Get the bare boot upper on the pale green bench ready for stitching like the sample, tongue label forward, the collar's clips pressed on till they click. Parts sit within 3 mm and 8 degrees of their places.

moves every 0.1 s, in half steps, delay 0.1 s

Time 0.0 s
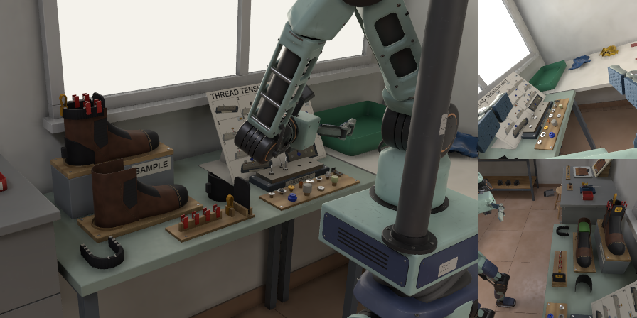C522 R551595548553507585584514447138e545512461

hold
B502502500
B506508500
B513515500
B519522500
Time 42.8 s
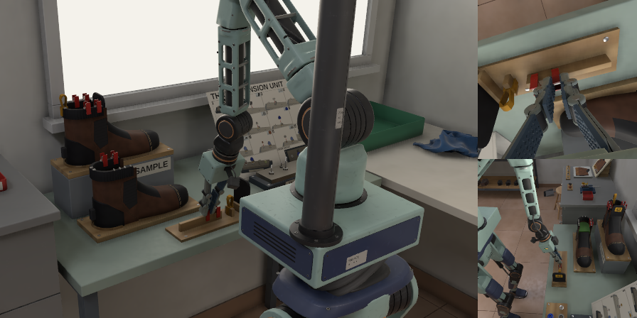C522 R488675588479594528421500439011e505523552

R500476500
R496450498
R476432494
R451424490
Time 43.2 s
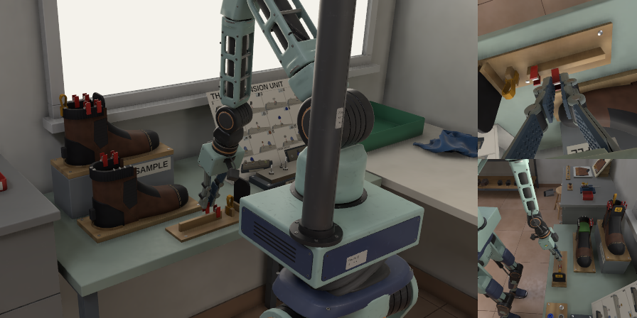C522 R487668588479594528421500439011e508519549

R433426488
R423432486
R419436484
R420438483
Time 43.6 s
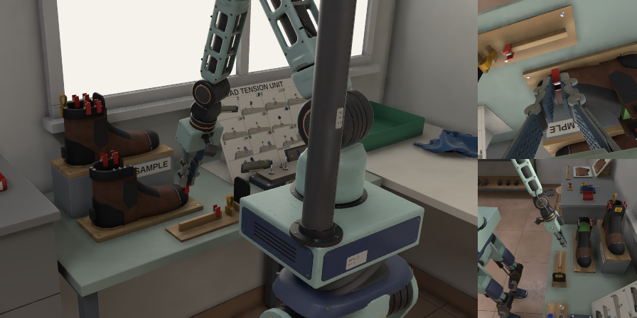C522 R472652585479594528421500439011e512509536

R422438484501498501500
R421436487
R420436485
R419438484
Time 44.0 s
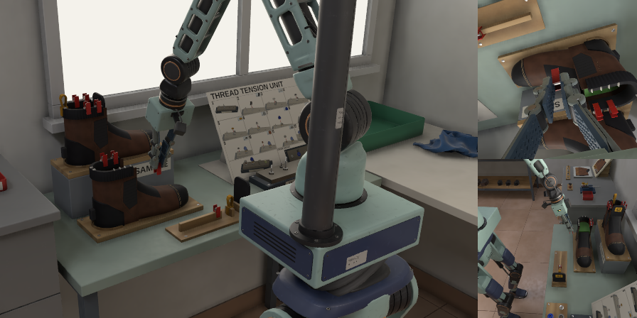C522 R454638581478593528421500439011e512505526

R416454484
R413470484
R429492486
R451506490
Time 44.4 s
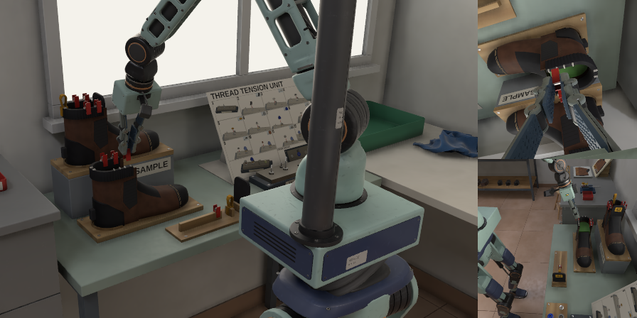C522 R436629577479594528421500438011e508505521

R476508497500498503500
hold
R500500500
hold
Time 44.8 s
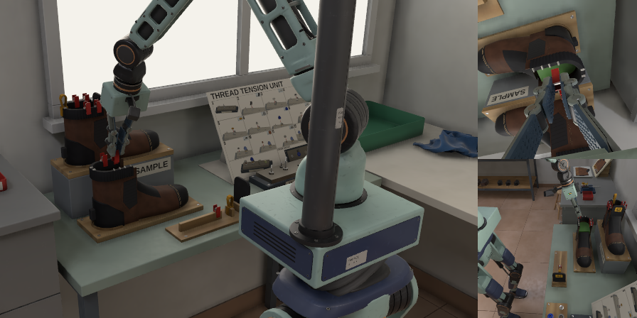C522 R431631577478593528422500438011e504508522

hold
hold
R503516500
R504530502500502497500
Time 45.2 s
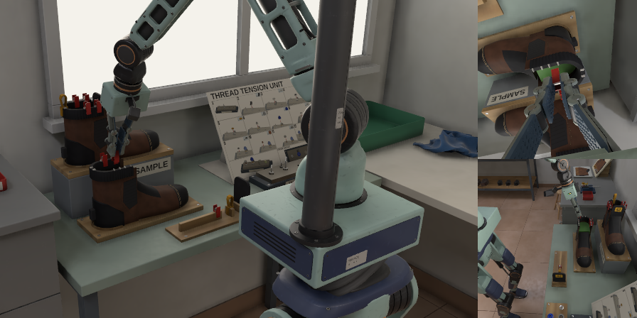C522 R432632576478593528422500438011e503508522

R503532500
R501528499500500500500
R501526499
R500524500
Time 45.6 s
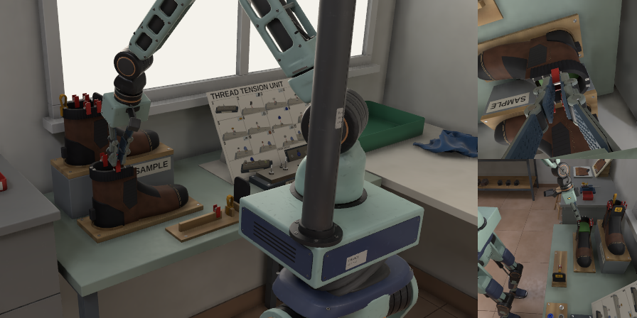C522 R432638577478594528421500438011e500510522

R500524500
R500524500
R499532501
R499540501
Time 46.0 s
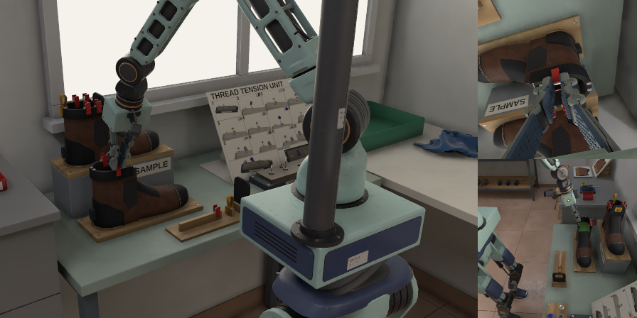C522 R432640577477593529421500438011e498511523

R499542501
hold
hold
R499528501
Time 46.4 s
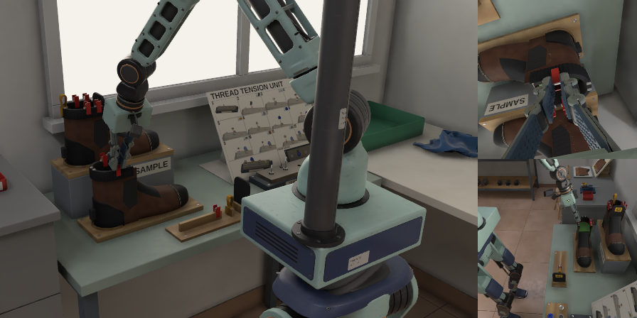C522 R432640577476593530421500438011e498512522

R499516501
R500506500
R500496500e508498512
R500494500
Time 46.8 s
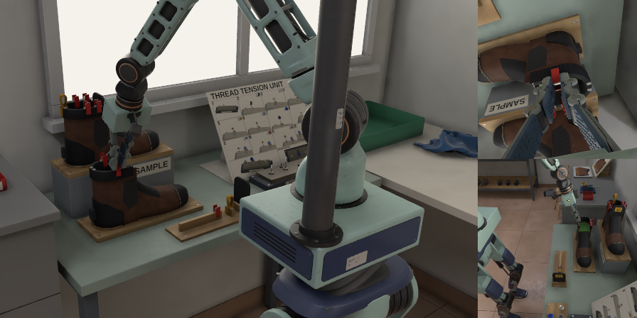C522 R432640577478593529421500438011e499511523

hold
hold
R500494500499500499510
R500494500499500499507
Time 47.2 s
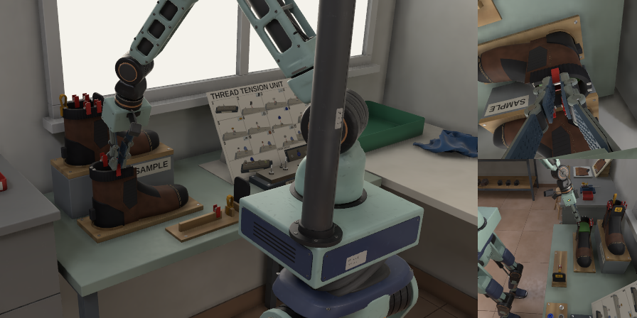C522 R432640577478593528421500438011e499511523

hold
R501502499500500500500
hold
hold
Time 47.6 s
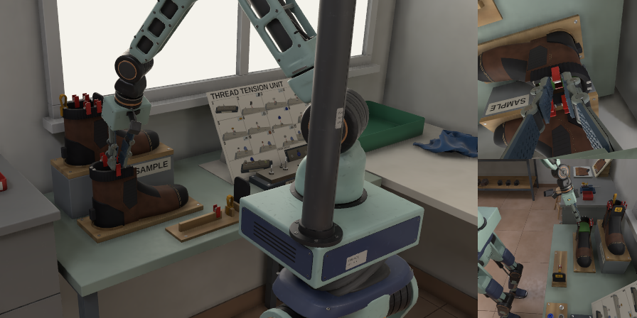C522 R432639577478594528421500438018e500511524

hold
R500476500
R507456502500500500504
R538472509
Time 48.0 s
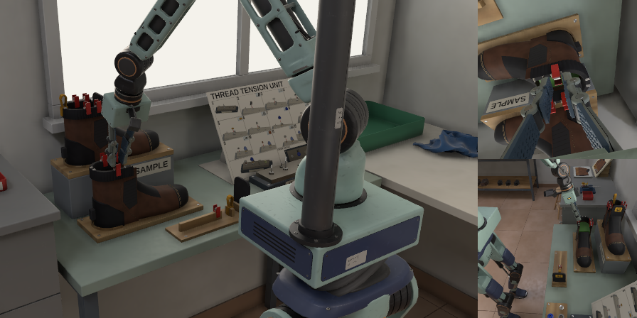C522 R432635577478593528421500438018e501510523

R570506518
R585532526
R589546525
R588552524
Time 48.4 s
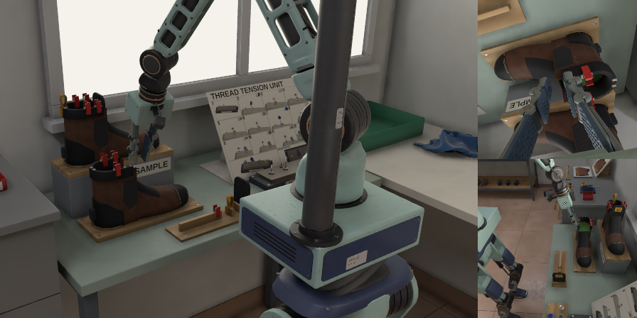C522 R447638581478593528421500438022e508506525

R589554522
R588554524499502499500
R591554524
R588552524
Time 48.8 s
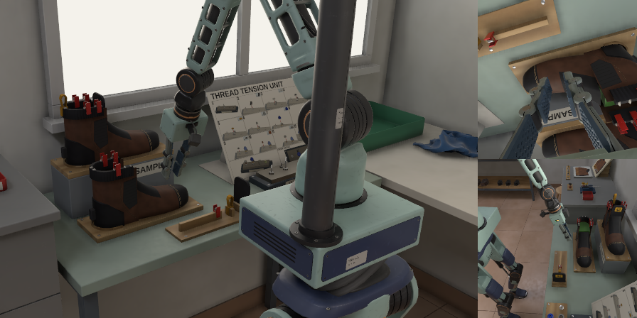C522 R467649586478594528421500439022e512507533

R591554524
R588552524
R585550523
R567540518
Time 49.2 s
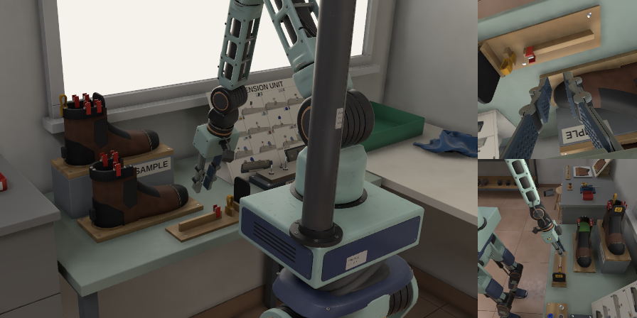C522 R487661591479594528421500439022e516511545

R545526511
R522512504500500497500
R508504501
hold
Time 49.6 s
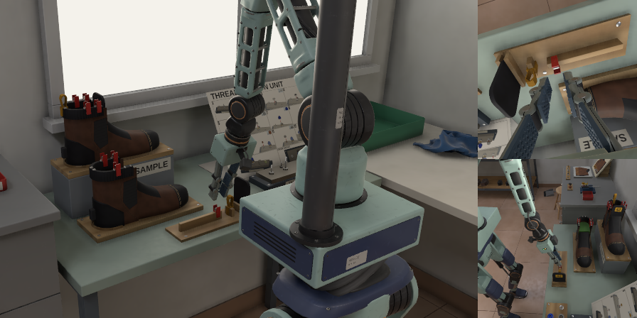C522 R495666593479594527421500439022e519515552

hold
R499522501
R496544501501502501500
R496548501
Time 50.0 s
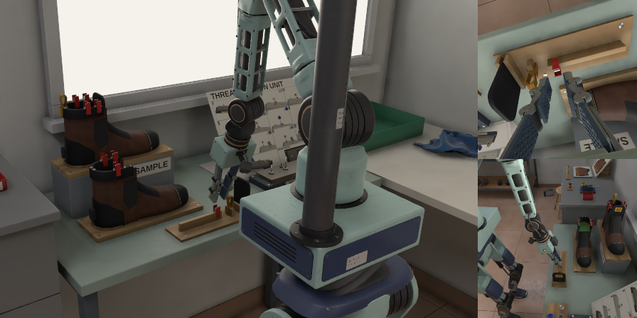C522 R495671593479594528421500439022e515519555

R497536500
R500518500
hold
hold
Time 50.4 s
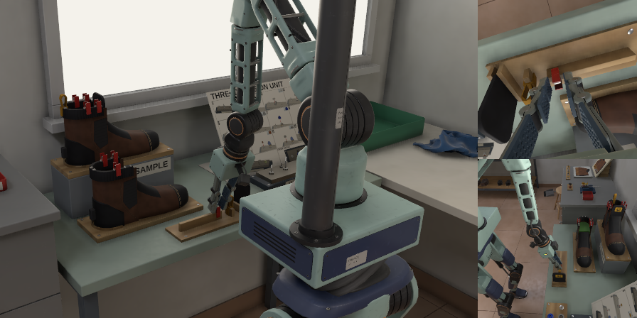C522 R495676593479594528420501440022e512523558

R500500500500500500478
hold
hold
hold
hold
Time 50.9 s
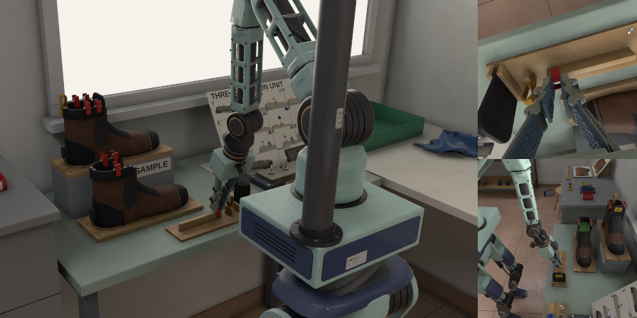C522 R495676593479594528420501440012e512523558

hold
hold
hold
R500476500
R496450498
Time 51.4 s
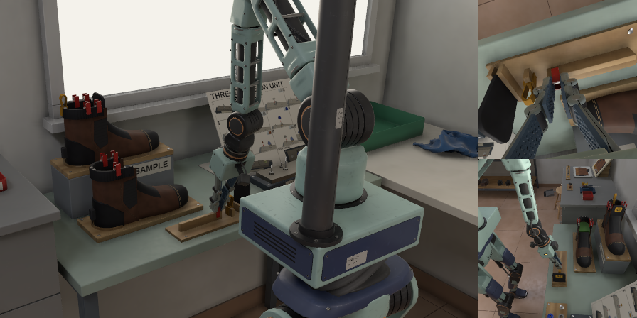C522 R495675593479594528420501440011e512523558

R478428493
R457420490
R438422488
R429428486500498500500
